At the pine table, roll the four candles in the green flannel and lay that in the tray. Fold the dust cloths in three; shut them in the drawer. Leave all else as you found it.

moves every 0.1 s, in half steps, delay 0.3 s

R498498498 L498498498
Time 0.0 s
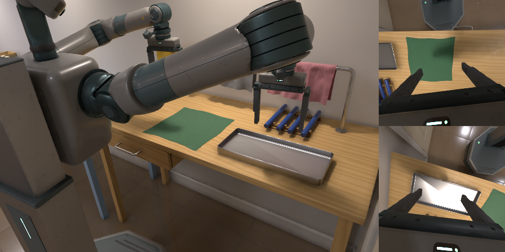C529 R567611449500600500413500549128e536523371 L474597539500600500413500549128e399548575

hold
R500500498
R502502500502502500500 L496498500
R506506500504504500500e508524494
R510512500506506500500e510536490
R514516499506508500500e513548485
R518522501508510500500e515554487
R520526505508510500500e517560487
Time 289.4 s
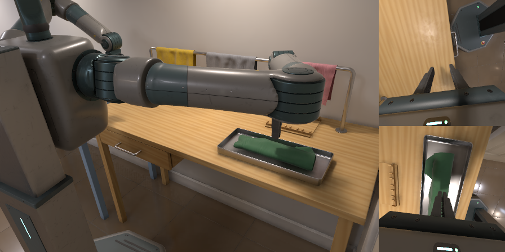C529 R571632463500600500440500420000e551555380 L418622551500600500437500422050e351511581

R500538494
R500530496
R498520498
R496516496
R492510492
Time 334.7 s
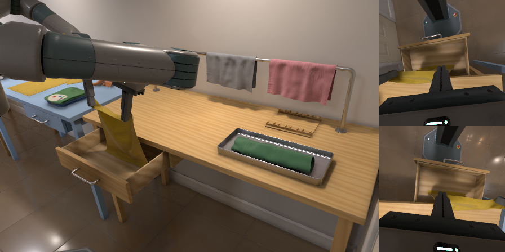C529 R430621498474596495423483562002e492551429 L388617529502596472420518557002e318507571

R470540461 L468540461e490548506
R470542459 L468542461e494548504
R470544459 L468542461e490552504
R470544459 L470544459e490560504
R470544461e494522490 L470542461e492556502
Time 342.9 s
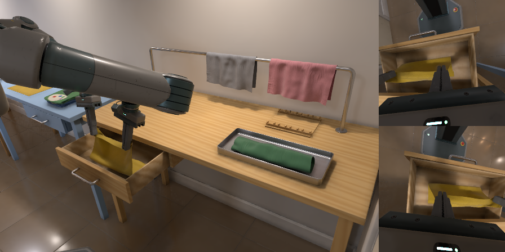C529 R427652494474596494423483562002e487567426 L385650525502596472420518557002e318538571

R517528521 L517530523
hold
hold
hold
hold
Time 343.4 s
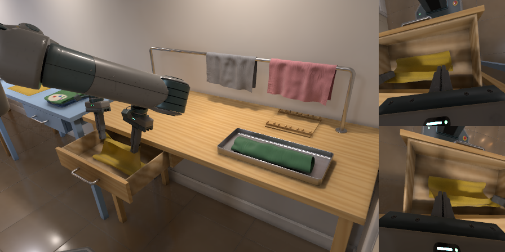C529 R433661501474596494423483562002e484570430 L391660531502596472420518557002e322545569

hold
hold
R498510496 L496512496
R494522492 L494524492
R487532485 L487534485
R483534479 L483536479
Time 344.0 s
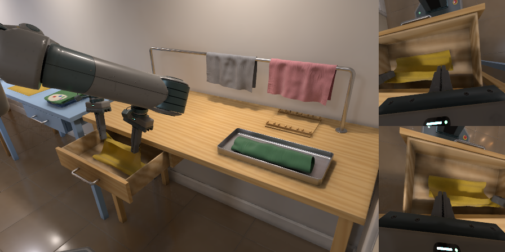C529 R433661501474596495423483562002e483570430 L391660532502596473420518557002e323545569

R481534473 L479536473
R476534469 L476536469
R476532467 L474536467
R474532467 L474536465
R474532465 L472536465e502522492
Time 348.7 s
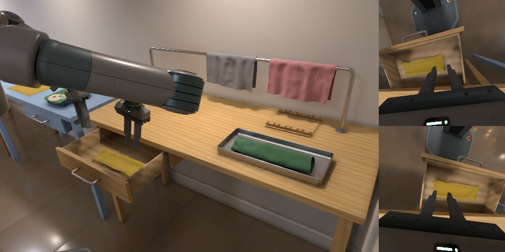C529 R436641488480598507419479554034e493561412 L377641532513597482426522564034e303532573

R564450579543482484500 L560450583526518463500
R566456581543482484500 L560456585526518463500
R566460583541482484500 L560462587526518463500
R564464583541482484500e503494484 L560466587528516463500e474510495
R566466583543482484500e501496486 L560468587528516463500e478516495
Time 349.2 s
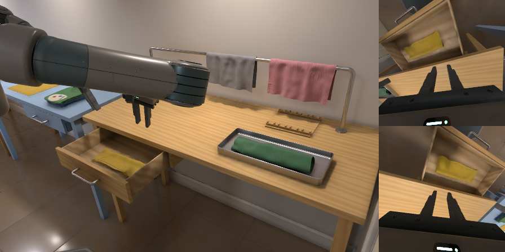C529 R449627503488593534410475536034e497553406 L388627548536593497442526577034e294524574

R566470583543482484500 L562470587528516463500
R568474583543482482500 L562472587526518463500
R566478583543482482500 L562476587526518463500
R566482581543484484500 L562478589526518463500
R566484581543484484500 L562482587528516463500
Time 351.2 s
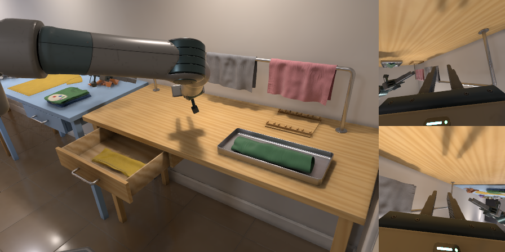C529 R489615554485537592401500484034e496544420 L426614601592537510489500599034e292550570

R496498498
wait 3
B501498500
B505492500
B510482500
B516470500
B522460500
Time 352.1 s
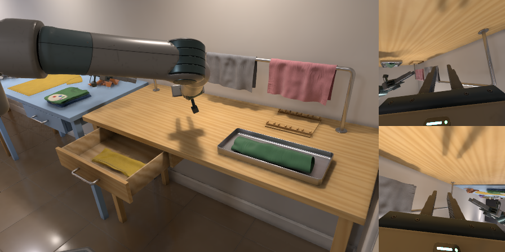C529 R489615554486537592401500484034e497544420 L427614602592537511489500599034e292550570

B527452500
B530447500
B532442500
B534440500
B534439500
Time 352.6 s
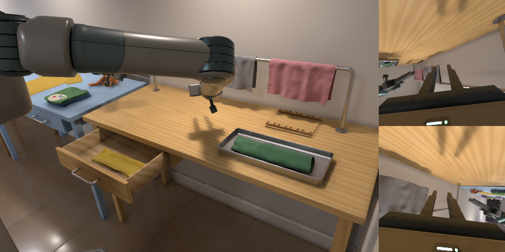C529 R510615551486537592401500484034e514544417 L448615599592537511489500599034e311550568

B533441500
B531444500
B528450500
B524457500
B519465500
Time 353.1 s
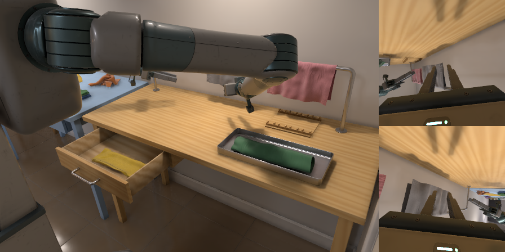C529 R545615547485537592401500484034e549544413 L482615594592537511489500599034e345550563

B514475500
B508486500
hold
hold
hold
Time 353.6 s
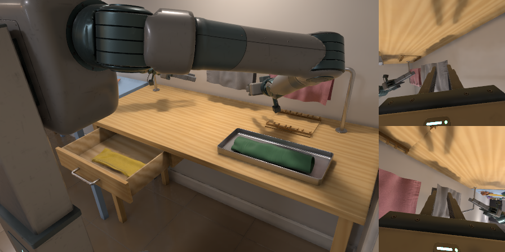C529 R567615543485537592401500484034e573544409 L504615591592537511488500599034e368550559

hold
hold
hold
hold
hold
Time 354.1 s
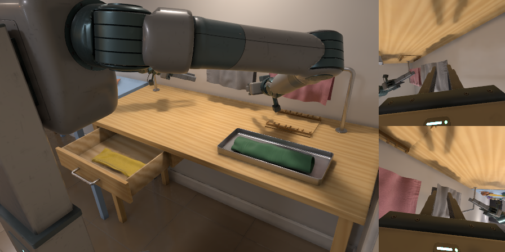C529 R566615544485537592401500484034e574544409 L503614591592537511488500599034e369550559

hold
hold
hold
R498502504 L506500500
R497506512 L514500503
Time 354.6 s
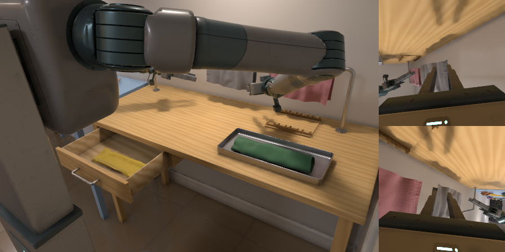C529 R566615544485537592401500484034e574544409 L504614591592537511489500599034e369550559

R497512522 L524504507
R497516530 L533506510
R498520534 L537510512e560496501
R496518536 L541510510
R494518536 L540512508
R492516536 L538510504
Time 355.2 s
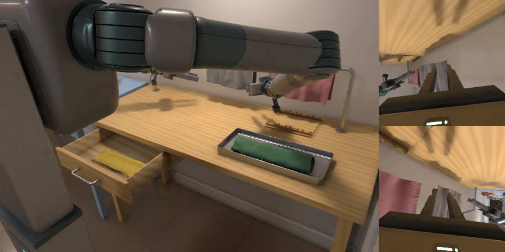C529 R566617547485537592401500484034e573545413 L507615592592537511489500599034e374550560

R494512532 L532510502
R493508526 L524508501
L516504499
hold
hold
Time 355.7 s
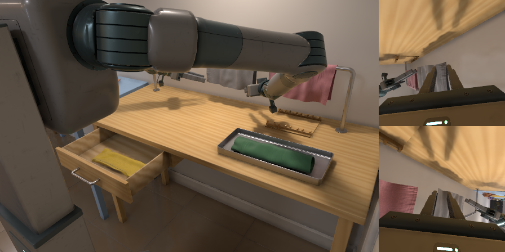C529 R566621555485537592401500484034e569547423 L515618594592537510489500599034e384550559

hold
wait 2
R496500502 L502500498
R496502506 L506500500
R495504512 L512502499
R495506516 L516504499
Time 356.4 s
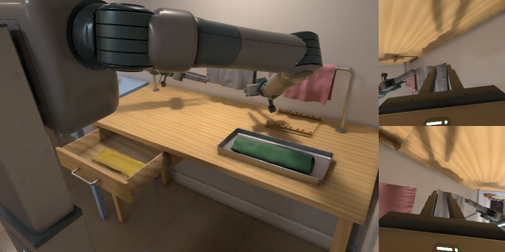C529 R565622557485537592401500484034e568547425 L518619595592537511489500599034e387551559

R495506520 L520506499
R495506520 L520508499
R495504516 L518506499
R495504512 L514504499
hold
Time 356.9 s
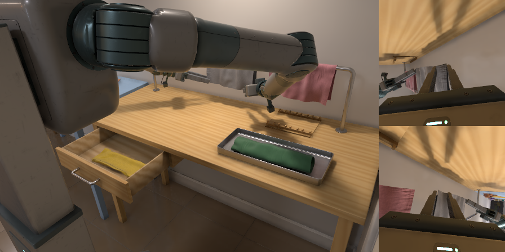C529 R565623560485537592401500484034e566548429 L520620595592537511489500599034e390551558

hold
hold
hold
L498498498
hold
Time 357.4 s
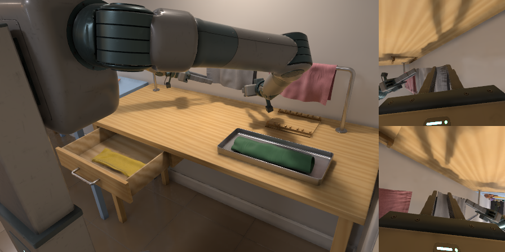C529 R565624563485537592401500484034e564549432 L523621595592537511489500599034e394552557

R498498498500500500495 L498498498500500500495
hold
R498496498500500500495 L498498498500500500495
hold
R498496496500500500495 L498498498500500500495
hold
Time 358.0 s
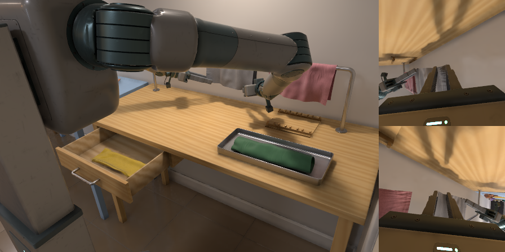C529 R565624563485537592401500484024e564549432 L523621595592537511489500599024e394552557

R498498496500500500495 L498496496500500500495
hold
R498498498500500500496 L498496496500500500496
hold
R496496498500500500497 L500498498500500500497
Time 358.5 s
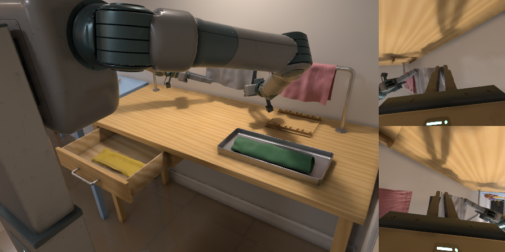C529 R565624563485537592401500484014e564549432 L523621595592537510489500599014e394552557

hold
R498496498500500500497
hold
R498498498 L498498498500500500497
L496498498500500500505
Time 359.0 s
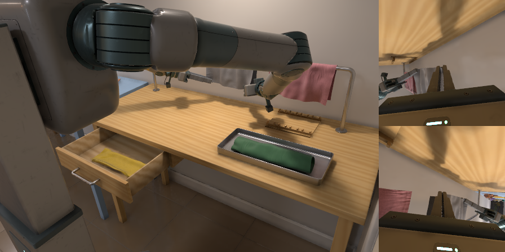C529 R564624563485537592401500484002e564548432 L523621595592537510489500599009e394552557

R498498496 L496498498500500500505
R500498496502500500505 L496498498502500500505
hold
R502498496 L496498500500500500505
R502498496
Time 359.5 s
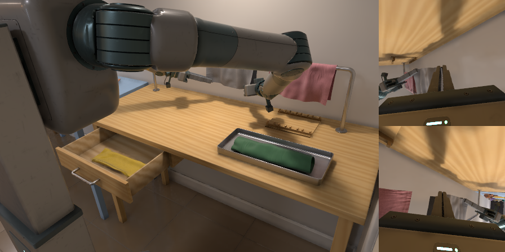C529 R565624563485537592401500484002e564548432 L523621596592537510489500599006e394552557

R502498494 L496496500
L496498498
R498498494
R496498494 L494498496
R496498494
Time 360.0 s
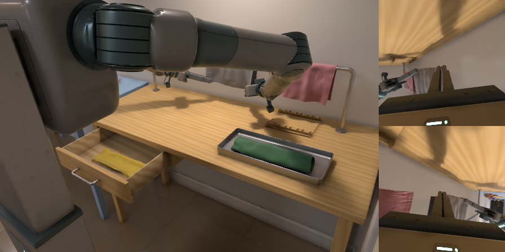C529 R565624562485537592401500484002e564549432 L523621596592537510489500599006e394552557

R496498494 L494498494
R496496494
hold
hold
R498498496
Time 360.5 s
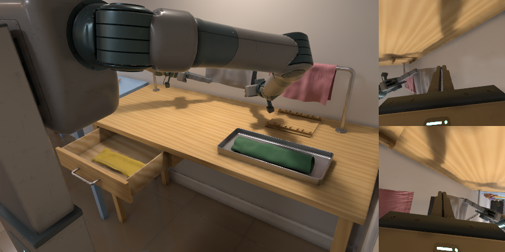C529 R565624562485537592401500484002e564549431 L522621596592537510489500599006e393552558

hold
hold
hold
hold
R498496496 L498496496
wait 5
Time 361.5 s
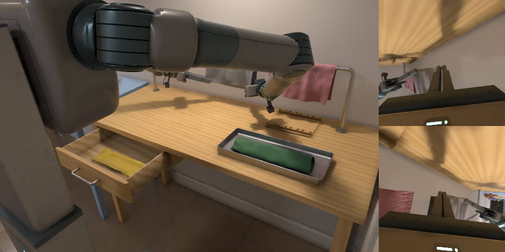C529 R565624561485537592401500484002e565549431 L522621595592537510489500599006e393552558

R494496494 L498498498500500500510
R492496492 L498498498500500500509
R487496489
R487496485 L498496496
R485496485
R483494485 L496496496
R483496485 L494496496
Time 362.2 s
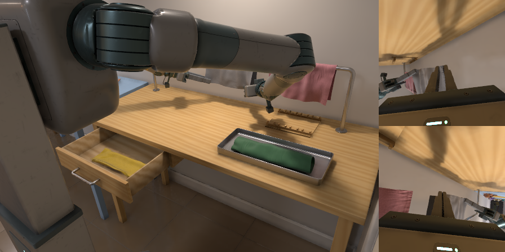C529 R564624560485537592401500484002e565549429 L522621596592537510489500599015e393552558

R485496487 L492496496
R485496487 L490494496
R487496489 L490494496
L490494498
hold
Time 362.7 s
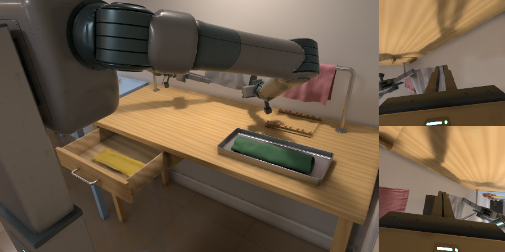C529 R561623558485537592401500484002e567551425 L521621595592537510489500599015e392551558

L494496498
hold
hold
hold
L494498498500500500519
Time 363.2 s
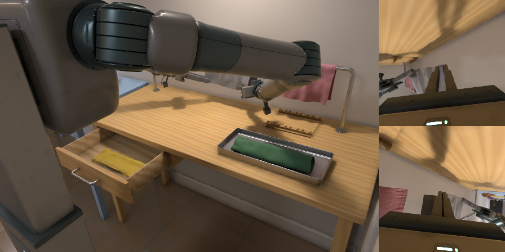C529 R561623557485537592401500484002e567552423 L520620595592537510489500599015e390551558

L486496501
L476490501
L470484499
L468476496
L470472493
L478466493
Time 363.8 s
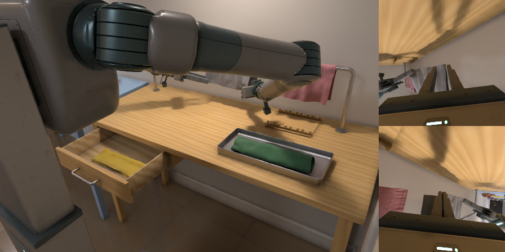C529 R561623557485537592401500484002e567552423 L518620596592537510489500599034e389551559

L484464493
L490460492
L492460492
L494464492
L496472492
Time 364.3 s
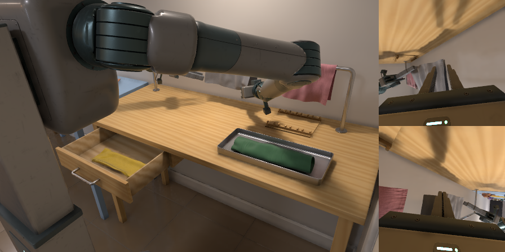C529 R560623557485537592401500484002e567552423 L513614595592537510489500599034e381547560

L496482496
hold
hold
hold
hold
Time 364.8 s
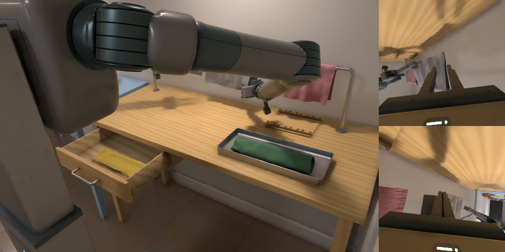C529 R560623557485537592401500484002e567552423 L512608594592537510489500599034e378542561

L508498496
L518496493
L525498489
L525498489
L518498491
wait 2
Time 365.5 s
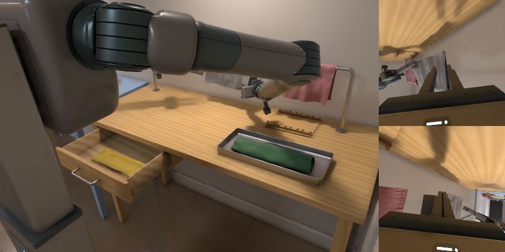C529 R560623557485537592401500484002e567552423 L514608594592537510489500599034e380543561

hold
L502498498
L506498498
L512498497
L512498497
L514498495
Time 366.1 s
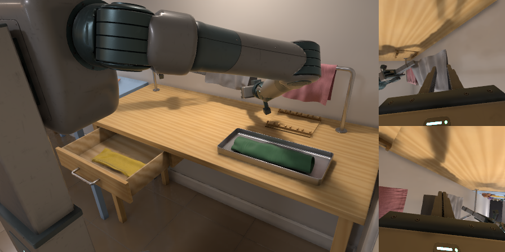C529 R560623557485537592401500484002e567552423 L516608593592537510489500599034e382543561

L514498493
L516496491
L516498493
L516498495
L514498497
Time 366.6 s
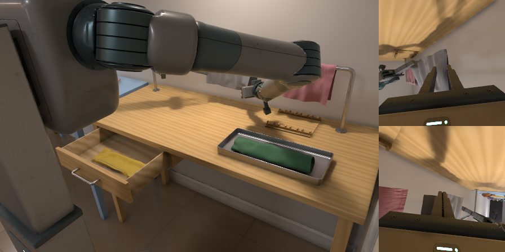C529 R561623557485537592401500484002e567552423 L519608593592537510489500599034e385543561

hold
hold
hold
hold
hold
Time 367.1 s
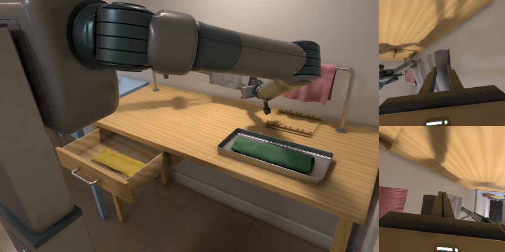C529 R561623557485537592401500484002e567552423 L523608592592537510489500599034e388543560

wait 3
L498498498
L498498500
L498498504
L498500504
L498502504
L498504504
L498508502
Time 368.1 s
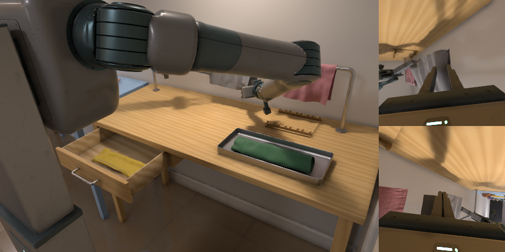C529 R561623557485537592401500484002e567552423 L523608593592537510489500599034e388543560

L498512502
hold
hold
hold
L498498496
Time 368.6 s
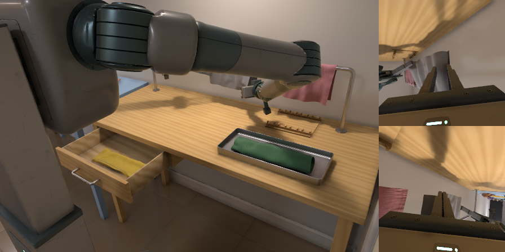C529 R561623557485537592401500484002e567552423 L523609594592537510489500599034e389544560

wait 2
L500502500
L502504502
L506508504
L506508504
L508510504
L506510506
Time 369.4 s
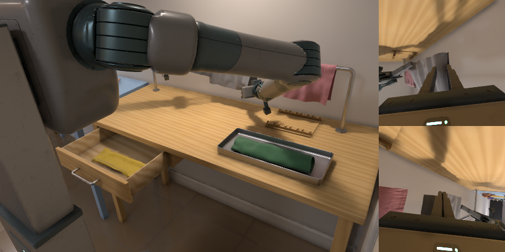C529 R561623557485537592401500484002e567552423 L523611594592537510489500599034e390545560

L504508504
L502506502
L502502500
hold
hold
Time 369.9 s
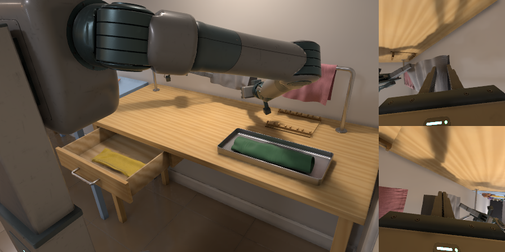C529 R561623557485537592401500484002e567552423 L524613596592537510489501599034e393546559

hold
hold
L498498492
L499498484
L499498478
L501496476
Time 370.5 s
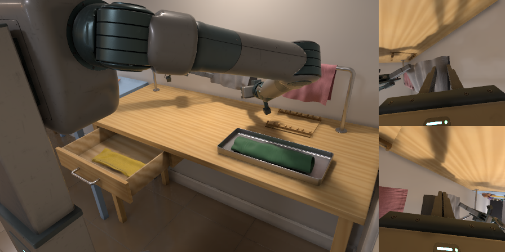C529 R561623557485537592401500484002e567552423 L525614596592537510489500599034e394546559

hold
hold
hold
hold
hold
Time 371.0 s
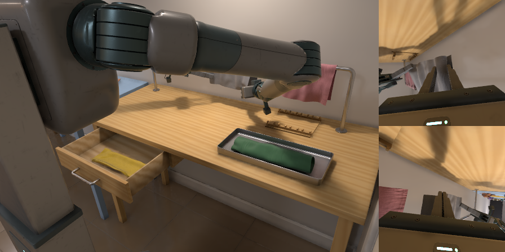C529 R561623557485537592401500484002e567552423 L525613593592537510489500599034e392547559

L498498496
L498500496
hold
hold
L498498498
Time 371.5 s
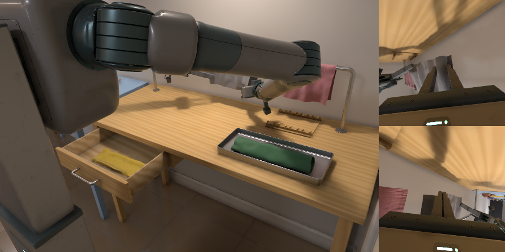C529 R561623557485537592401500484002e567552423 L525614593592537510489500599034e392547559

hold
hold
hold
L499498488502500498540
L499498482
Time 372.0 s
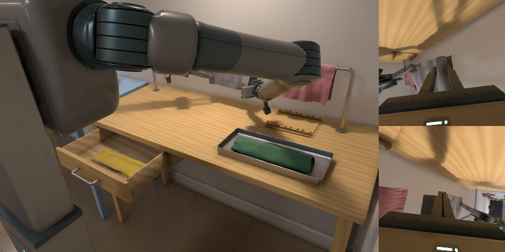C529 R561623557485537592401500484002e567552423 L525614593592537510489500599034e392548559

L499498480
L499496488500500500500
hold
hold
hold
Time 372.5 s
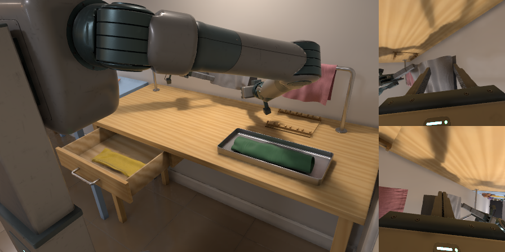C529 R561623557485537592401500484002e567552423 L525614591593536510489500599074e391550559

hold
hold
hold
hold
hold
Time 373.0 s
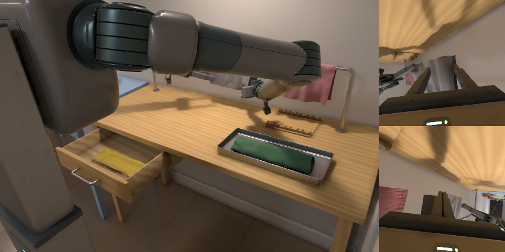C529 R561623557485537592401500484002e567552423 L525614590592537510489500599074e391550559

hold
hold
L500504496
L502510498
L502516498
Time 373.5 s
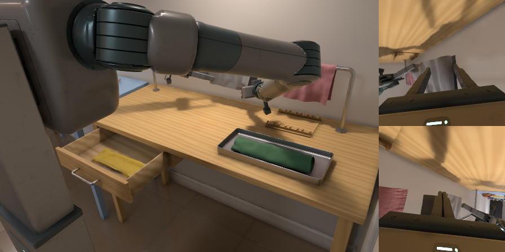C529 R561623557485537592401500484002e567552423 L525614590592537510489500599074e391550559

L504518500
L504518500
L504518500
L504518500
L504518498
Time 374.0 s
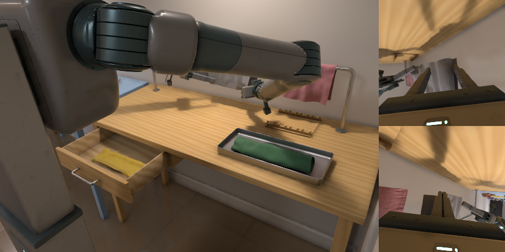C529 R561623557485537592401500484002e567552423 L526617590592537510489500599074e392551558

L502514498
L500510498
hold
hold
hold
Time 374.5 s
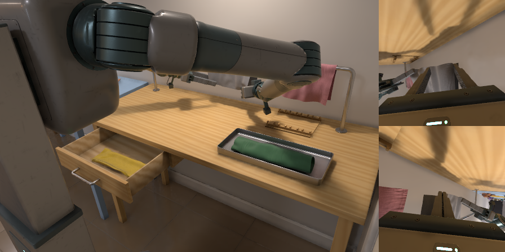C529 R561623557485537592401500484002e567552423 L527621591592537510489500599074e395554557

hold
L488498493500498500476
L475500487
L465500484
L463500484
L473500485
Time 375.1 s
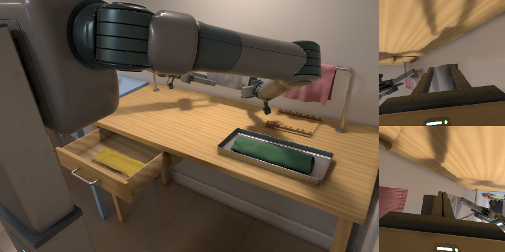C529 R561623557485537592401500484002e567552423 L527621591592537511488500599050e395554557

hold
hold
hold
hold
hold
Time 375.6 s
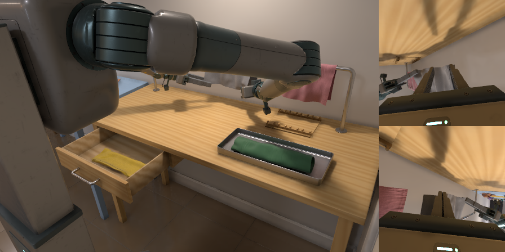C529 R560623557485537592401500484002e567552423 L521622588592537511488500599050e387557557

hold
L492498500500500500478
L486498503
L484498503
hold
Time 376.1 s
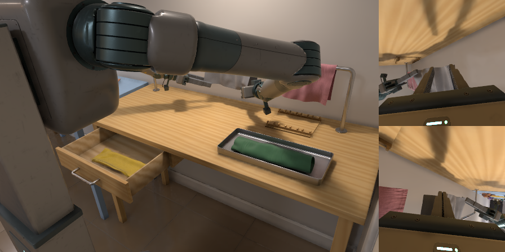C529 R561623557485537592401500484002e567552423 L521622588592537511488500599050e387557557

hold
hold
hold
hold
hold
